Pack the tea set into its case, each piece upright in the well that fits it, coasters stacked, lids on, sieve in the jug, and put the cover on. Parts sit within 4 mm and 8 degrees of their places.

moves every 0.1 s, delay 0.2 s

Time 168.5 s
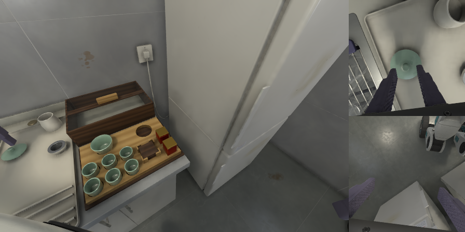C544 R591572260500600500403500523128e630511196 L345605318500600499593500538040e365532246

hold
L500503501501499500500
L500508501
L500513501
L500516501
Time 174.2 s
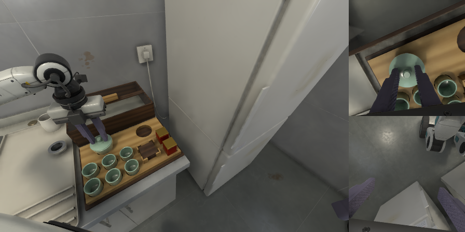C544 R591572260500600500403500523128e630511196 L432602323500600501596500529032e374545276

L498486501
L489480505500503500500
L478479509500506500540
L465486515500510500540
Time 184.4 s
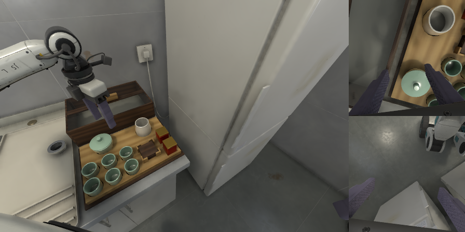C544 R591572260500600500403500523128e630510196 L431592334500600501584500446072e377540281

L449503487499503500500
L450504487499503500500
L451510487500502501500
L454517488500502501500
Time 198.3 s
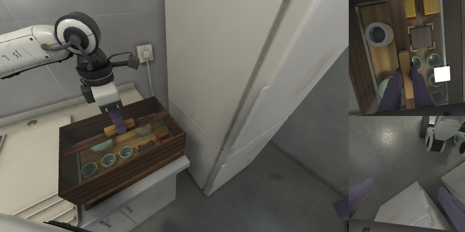C544 R591572260500600500403500523128e630510196 L458587320500600500553500415018e389532294

L500510500
L500508500
L500503500
hold
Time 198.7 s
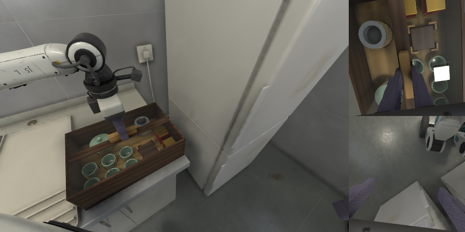C544 R591572260500600500403500523128e630510196 L458593320500600500552500415018e388534294

L500498499
hold
L500500500500500500520
Le501495500
L500500500
hold
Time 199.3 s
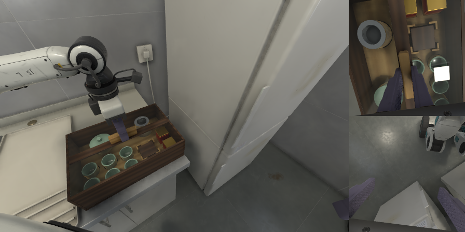C544 R591572260500600500403500523128e630510196 L458593320500600500553500415018e388534294

hold
L500496500
L500490500
L500481500
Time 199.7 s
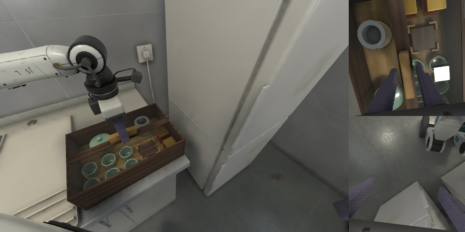C544 R591572260500600500403500523128e630510196 L458592320500600500552500415038e388533294

L500474500
L500471500
L500472500
L500479500
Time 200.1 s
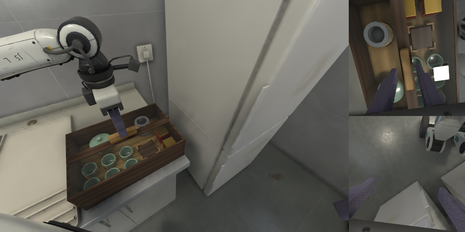C544 R591572260500600500403500523128e630510196 L458582320500600500553500415038e389530294

L500487499
L500494500
L500498500
hold
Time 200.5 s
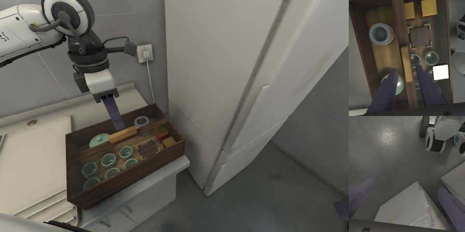C544 R591572260500600500403500523128e630510196 L458575320500600500552500415038e390527295

hold
hold
hold
hold
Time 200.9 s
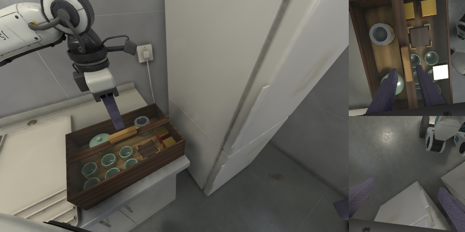C544 R591572260500600500403500523128e630510196 L458575320500600500552500415038e390527295

hold
hold
hold
hold
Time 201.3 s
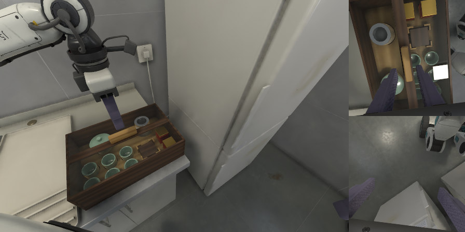C544 R591572260500600500403500523128e630510196 L458575320500600500552500415038e390527295

done
